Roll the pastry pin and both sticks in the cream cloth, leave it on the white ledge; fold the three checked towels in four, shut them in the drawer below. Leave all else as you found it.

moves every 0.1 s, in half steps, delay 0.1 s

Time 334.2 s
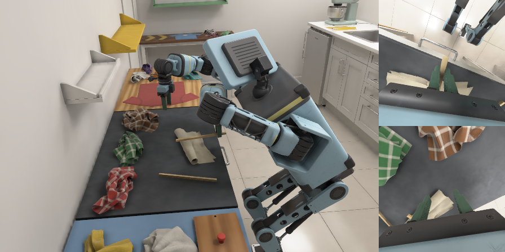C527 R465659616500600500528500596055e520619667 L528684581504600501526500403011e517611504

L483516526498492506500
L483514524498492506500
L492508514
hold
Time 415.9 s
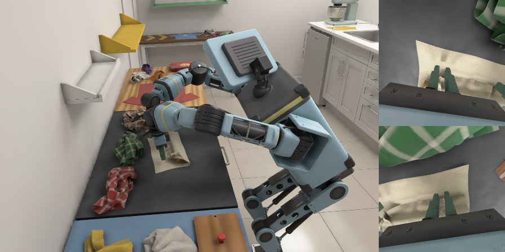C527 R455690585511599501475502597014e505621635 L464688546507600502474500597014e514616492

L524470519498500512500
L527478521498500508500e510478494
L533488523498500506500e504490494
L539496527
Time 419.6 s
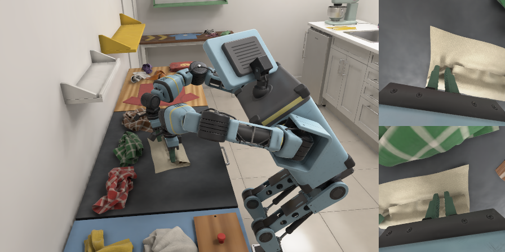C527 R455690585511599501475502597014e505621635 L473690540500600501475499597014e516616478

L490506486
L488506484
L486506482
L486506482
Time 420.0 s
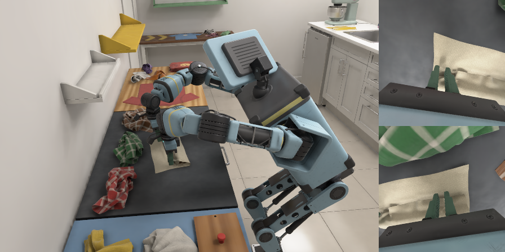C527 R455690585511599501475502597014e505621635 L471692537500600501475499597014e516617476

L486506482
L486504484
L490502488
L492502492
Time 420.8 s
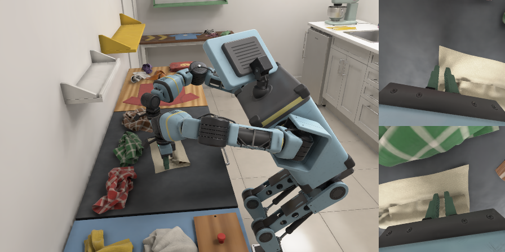C527 R455690585511599501475502597014e505621635 L467693533500600501475499597014e516619474

R480500500500500506511 L478494515500500500510
R474502499498500508500 L471496523
R472504499498500508505 L467496525498498500506
R474502501498498508500 L467496525
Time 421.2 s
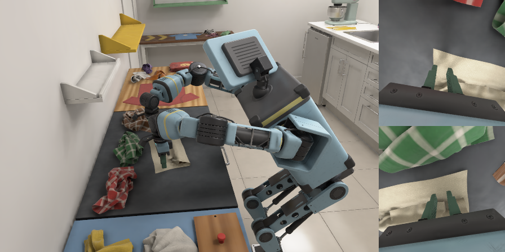C527 R451690585506600500475502597030e505622634 L462692536500600501475499597030e513621481

R476502499498498508504 L471496521500500502504
R482504500498500506500 L482498514
R490504498500500506500 L488500508
R496508500500500504500 L494504504498500500500
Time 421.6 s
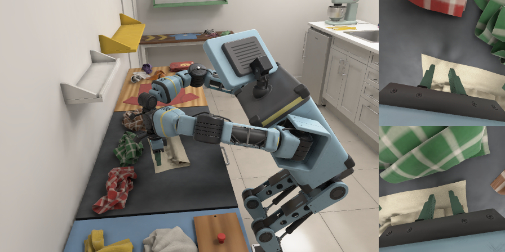C527 R446691585501600498474502597034e504623634 L457691541500600500475500597034e512623487

R498512500 L500510502
R498514502 L500514500
R500512500 L500514498
hold
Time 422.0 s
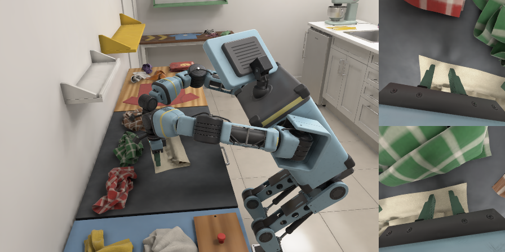C527 R446694585500600498474502597034e504624634 L457693541500600499475501597034e511625488

L500502500
hold
R500500500
hold
R500504500 L500504500
R500506500 L500506500
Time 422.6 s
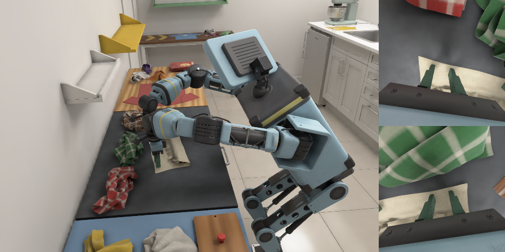C527 R446694585500600498474502597034e504625634 L457694541500600500475500597034e511625488

R500508500 L500508500
R500508500 L500508500
R500508500 L500508500
R500508500 L500510500
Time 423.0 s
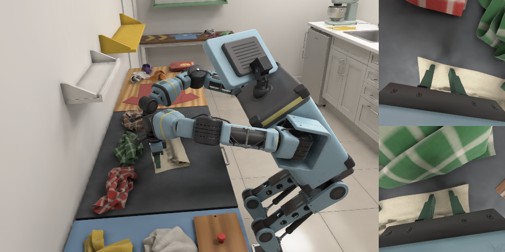C527 R446696585500600498474502597034e504625634 L457695541500600500475500597034e511626488

R498510500
L500508500
R500512500
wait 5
R500512500502500498496 L500508500500500498495
R500510498 L500508502
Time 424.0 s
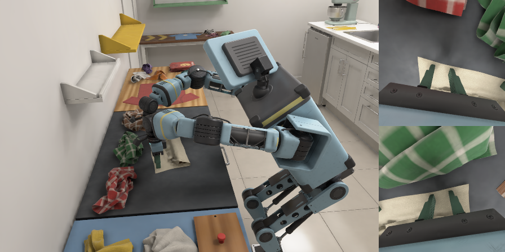C527 R446696585500600498474502597030e504626634 L457695541500600500475500597034e511626488

R500510498502500500495 L500510504500500500490
hold
R500510500500500500495 L500508504500500498490
R500510498
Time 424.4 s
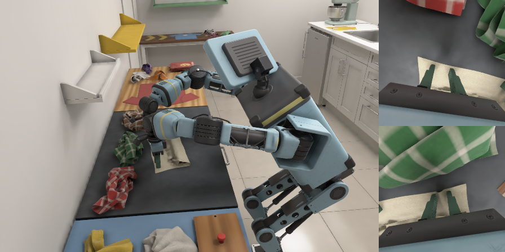C527 R446696584499600498474502597020e504626634 L457695541499600500474500597027e511626488

R500510498502500498495 L498510502500500498490
L498510502
R500512498500500500495 L498510502500500500494
R500510498500500500500
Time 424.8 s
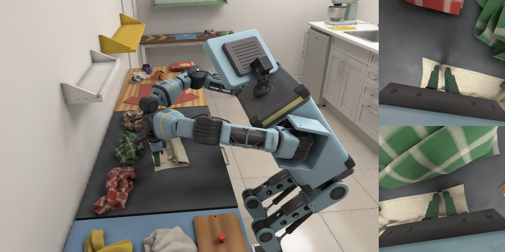C527 R446696583500600498474502597010e503626634 L456695542500600500475500597010e511626489

R500510500502500498497 L500510502500500498497
R500512498 L500510502
L500510502500500500495
R500510498 L498510504
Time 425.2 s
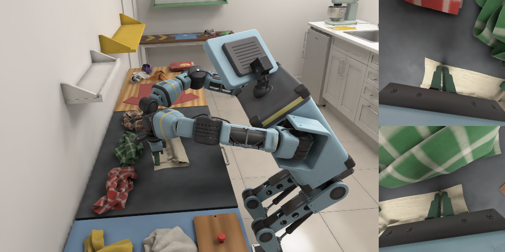C527 R446696583500600498475502597007e503626633 L456695543500600500474500597002e511626489

hold
hold
hold
R500512498
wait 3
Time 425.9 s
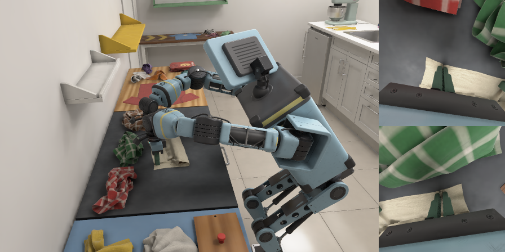C527 R447696583500600498475502597007e503626633 L456695543499600500474500597001e511626490

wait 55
R500510500
L500508500
hold
hold
hold
hold
hold
hold
hold
hold
hold
hold
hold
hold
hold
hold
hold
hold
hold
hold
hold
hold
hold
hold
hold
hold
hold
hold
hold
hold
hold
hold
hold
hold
R500502500500500502500 L500500502
R500494500 L500492502498500502500
R500482502498500504500 L500482500498500504500
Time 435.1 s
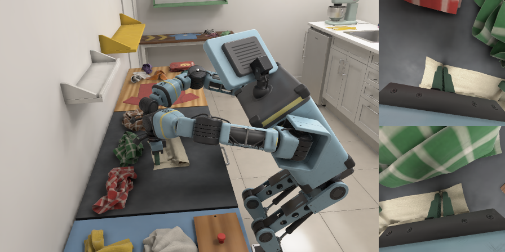C527 R447696583499600498475501597007e504625633 L456695543499600499474500597001e511626490

R502472502496500506500 L502476500498502504500
R504470502498500508500 L504472500498500508500
R508472502498500510500 L506472502498500512500
R510470502496500514500 L510470502498500512500
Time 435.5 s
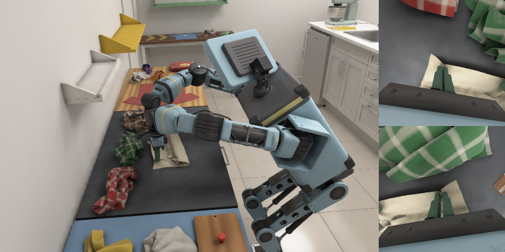C527 R448689583493600496475502597007e506621638 L457689543492600498475500597001e513621488

R514470504496500514500e519466530 L516468504496500512500
R516472504498500512500e519470528 L516470506496500514500
R516474504496500514500e515484532 L516472504496500514500
R518476504496500514500e517496542 L518476504496500514500
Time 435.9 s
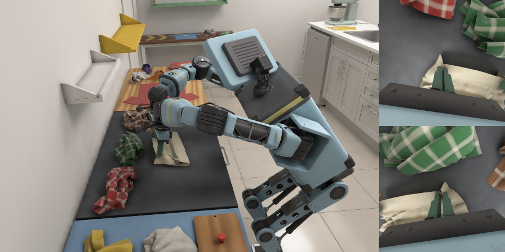C527 R451683584482598493474502597007e510615645 L460682544482598495475501597001e516613486

R520474506496500516500e519494542 L520476506496500514500
R520478506496500516500e517496540 L522476507496500516500e510484484
R522480505496500516500e515502538 L524478507496500516500e504498480
R522484505496500514500e517504536 L524484505496500516500e504496484
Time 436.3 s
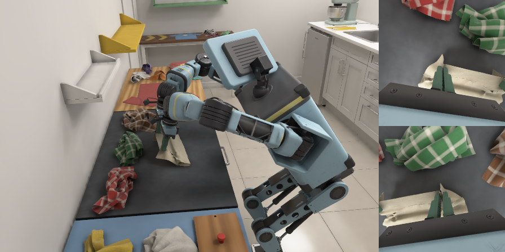C527 R456677585469594490474502597007e514615654 L466677546469595491475501597001e518609483

R524488507496500514500e515506536 L524486507496500516500e508488492
R526488507496500516500e515512536 L526488509496500514500e506490494
R526490509498500516500e515512534 L526490509496500514500e502500494
R524492507498500516500e515514532 L524492507496500516500e498506494
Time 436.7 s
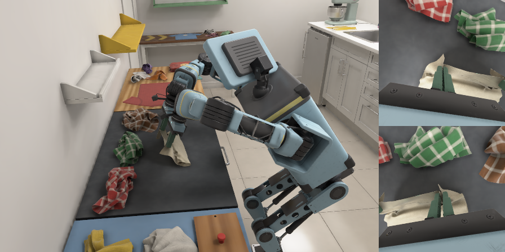C527 R461675587459590487474502597007e517617662 L471674547459591489475501597001e519607482

R524492505496500516500e513520532 L524492507496500516500e496508496
R524496507496500514500 L526496507496500514500e498502500
R524500507496500512500 L526500507496500512500e498502504
R524502507496498512500 L524502507498500512500e494512504
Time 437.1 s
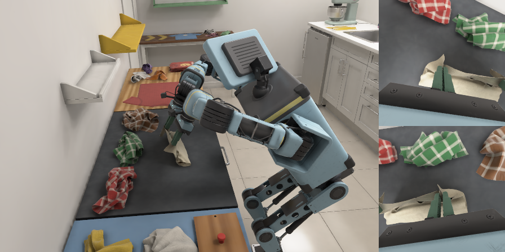C527 R467674588449585485474502597007e520619668 L477673548449585486475501597001e519608481

R524504507498498512500 L524504507498500512500e496506506
R522504507498500512500 L522504507496500512500e500496512
R520504506498502512500 L522504507496500512500e500496516
R520506506498500512500 L520506506498500512500e498502514
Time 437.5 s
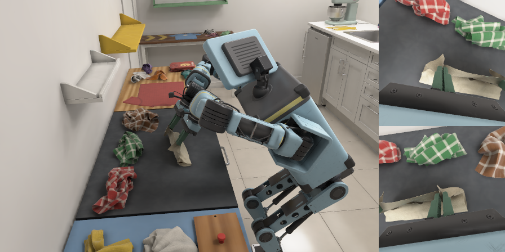C527 R472675590441579483474501596007e523621672 L482674550441580484475501597001e518609484

R518508504498500512500 L518506504498500512500e494510512
R516512504496500510500 L518510504498500510500e492514512
R516514502496500510500 L516512504498500510500e492514514
R514514504498500510500 L514514504496500510500
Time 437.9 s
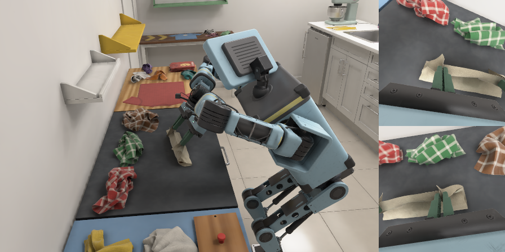C527 R476677591435573481473502596007e525624675 L485676551435574483475500597001e516611486

R514514504498500508500 L514516504496500508500
R512516502498500508500 L512516504498500508500
R510516502498500508500 L510516504498500508500
R508516502498500508500 L508516502498500506500
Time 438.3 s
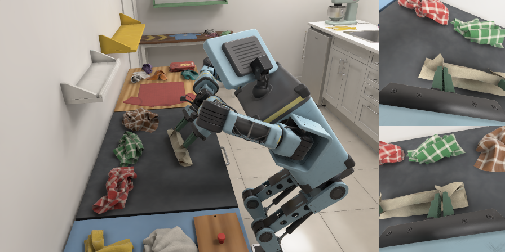C527 R478680591430569480473502596007e525627677 L488680552430569481475500597001e516612490

R506518502498500508500 L508518500498500506500
R504518500500500506500 L506518502498500506500
R504518500500500506500 L504518502498500506500
R504518500498500506500 L502518500500500506500
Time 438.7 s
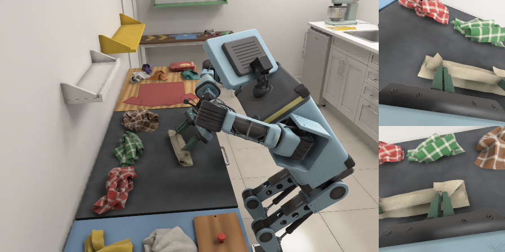C527 R480684591427565479473501596007e525631677 L489684552427565480475501597001e515614494

R502518500498500506500 L500518500500500506500
R500516500 L498516500498500504500
R498512500498498504500 L500512500498500504500
L500506500
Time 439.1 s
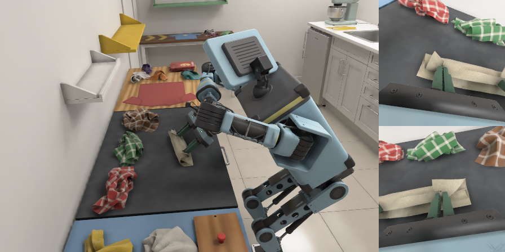C527 R479688591425562478473501596007e524635678 L489687552424562480474500597001e514616496

hold
hold
hold
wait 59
R500500500500500500503 L500500500500500500510
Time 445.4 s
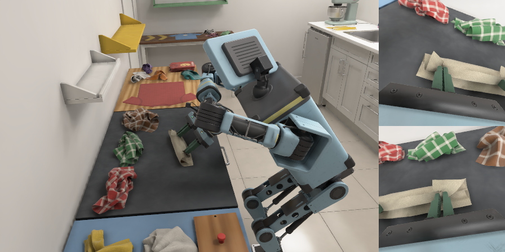C527 R480688592425562478473502596007e524635678 L489687552424562480475501597001e514616496

L500500500500500500506
hold
hold
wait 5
R506504502504502492500 L506504502502500492500
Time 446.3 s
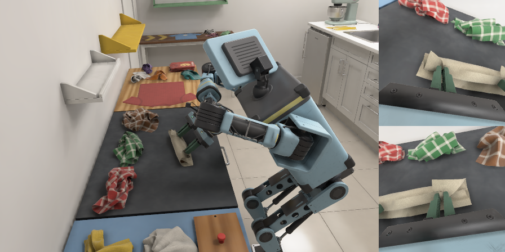C527 R480688592425562477473502596010e524635678 L489687552424562480475501597005e514616496

R512508504506502484500 L514506504504500484500
R516508502506500480500e500476496 L516508504506500480500
R518508502505500478500 L516508504506500480500
R516508504504502480500 L516508504506500480500
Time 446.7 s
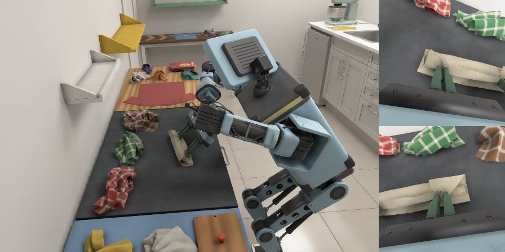C527 R482689592432571481473501596010e524631677 L492689553432571482475500597005e513618493

R516510504506500480500 L516510504506500482500
R516512504506500480500 L516510504504500480500
R514510504504500480500 L516510502504500480500
R514510504504500480500 L514510504506500480500
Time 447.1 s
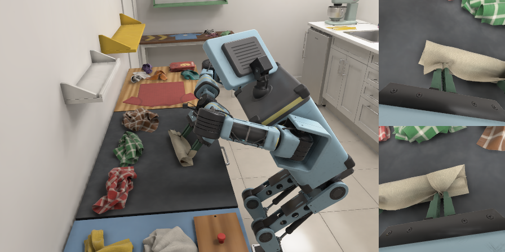C527 R486692593445582484474501596010e524629676 L496691554445582486475500597005e513620489

R516510504504500480500 L514510504506500480500
R516510504507500478500e496484492 L514510502504500480500
R514510504507500478504 L514510504504500480503
R516506504504500480500 L516508504504500480500
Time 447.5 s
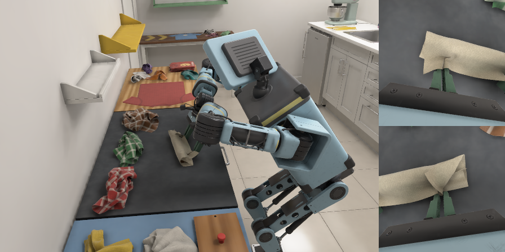C527 R489693594457590487474501596011e523626675 L499693554457589489475500597005e512623486

R518504504504502482500 L518506504504500480504
R518502504506502482500 L518500506506500482500
R520502504506500482500 L520500504506500482500
R520500506504500482500 L520500504504500482500
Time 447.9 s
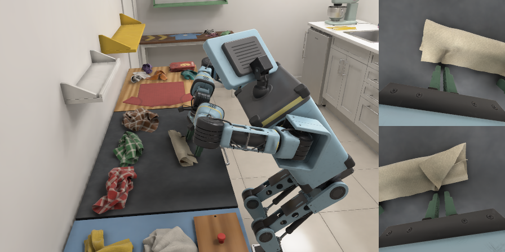C527 R493694595470595491474501597014e522625673 L503694555470595492475500597008e512626483

R516500504504500482500 L516500504504500484500
R508500502502500488500 L508500502502500490500
hold
hold
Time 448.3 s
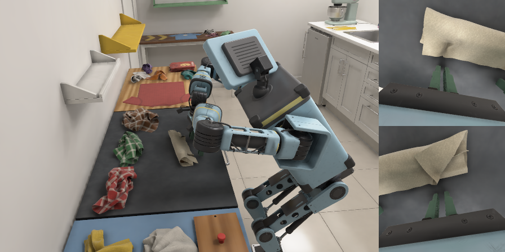C527 R496694596480598493474501597014e522625673 L505694556480598495475500597008e511627482

hold
R502486500500500498500 L502488498500500500505
R504472500502500494500 L504476496500500500509
R504462500502500494500 L504464494
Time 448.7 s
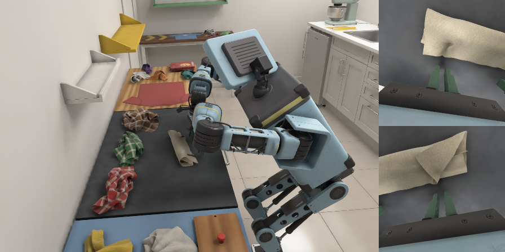C527 R496691596482598494474502597014e522624673 L506691556480598495475500597017e512626482

R504458500500500494500e508476498 L504460492500500500503
R502462500500500494500e506482498 L502460490
R500470500502500494500e500492496 L502464486500500498503
R496478496502500492500e494496492 L503468476502502494500
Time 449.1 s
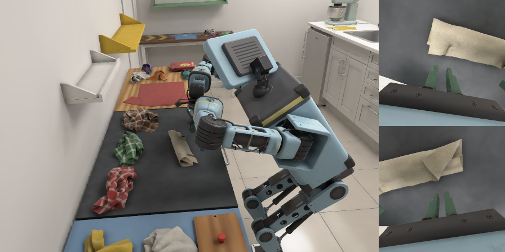C527 R497683596487599494474502597014e523620672 L507682553480598495475500597023e514622479

R490482492502500492500e490496488 L503472466502504490500
R482486484502500492500 L501476454502506488500
R477488479502500494500 L501476444502506490505e522496439
R473490477502500494500 L502476436502506490500e526498435
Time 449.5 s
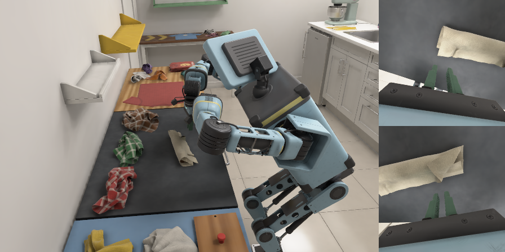C527 R492679592493600496474502597014e520619668 L507676542488599498479500598028e517621467

R471490475502500494500 L502478430502504490503e530502433
R469490473502500494500 L500480428502504488500
R469492473502500494500 L500478432500506490503
R469496475502500494500 L500478438500506490500
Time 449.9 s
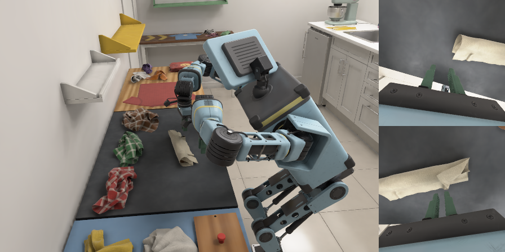C527 R486678587497600498474502597014e515618660 L507671528495600500483500598034e524622452

R473498477502500494500 L497478440500504490500
R473500475500500496500 L495476442500504494500
R473504473 L493474444500504498500
R473506473 L491474446500506500500e533494465
